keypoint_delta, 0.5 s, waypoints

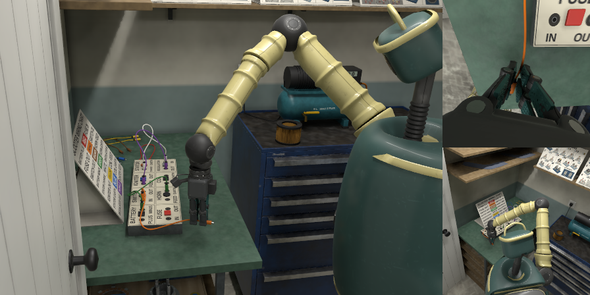R -42 736 1197, 0 100 0, 16 0 99, 11. Base. Camera 813, 1 38 92, 100 -4 0

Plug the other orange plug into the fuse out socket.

R507449510459497511458497502 B500500500
